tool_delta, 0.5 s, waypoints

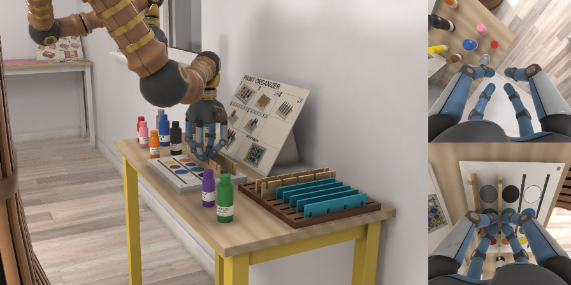R -26 466 1496, -2 100 -2, -95 -2 32, 15, tips 0 -17 179, 17 2 179, 2 17 178, -16 -1 178. L -256 269 1937, -9 99 -5, -95 -11 -31, 37, tips 0 28 179, 28 0 179, 0 -28 179, -28 0 179. Base. Camera 1351, 0 27 96, 100 0 0

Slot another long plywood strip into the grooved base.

R512463468500499525509t500495500i504499500m499504500r494501501 L500500500500500500501t500500500i500500500m500500500r500500500 B500500500
